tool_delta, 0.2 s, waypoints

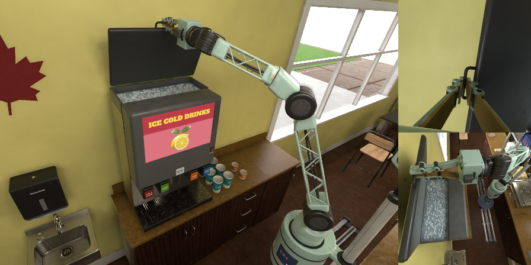R -158 154 1275, -61 -9 79, -6 100 7, 9. Base. Camera 2335, 4 54 84, 100 -7 0

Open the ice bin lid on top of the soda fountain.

R500493516503500499491 B500500500
